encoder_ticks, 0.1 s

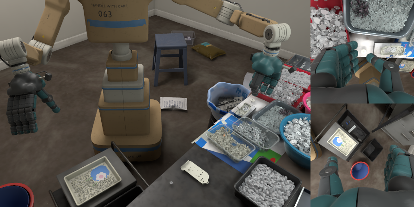R joints 37 25 93 37 -100 29, 648 -249 819, 35 22 -91, 92 -26 29, 156, tips 0 -96 181, 43 93 184, 14 93 184, -14 93 184, -43 93 184. L joints 20 69 69 65 -98 121, 453 675 804, 0 0 -100, 71 -71 0, 25, tips 0 27 180, 43 -24 184, 14 -24 184, -14 -24 184, -43 -24 184. Torso joints 409. Camera 1357 188 1457, -78 1 -63, 1 100 0
2463,2329,3101,2465,910,2381,156,0,-96,181,43,93,184,14,93,184,-14,93,184,-43,93,184,2277,2834,2828,2792,936,3424,25,0,27,180,43,-24,184,14,-24,184,-14,-24,184,-43,-24,184,409

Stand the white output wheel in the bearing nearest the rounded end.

2463,2329,3103,2465,910,2381,156,0,-96,181,43,93,184,14,93,184,-14,93,184,-43,93,184,2286,2828,2821,2781,934,3421,26,0,28,180,43,-24,184,14,-24,184,-14,-24,184,-43,-24,184,409
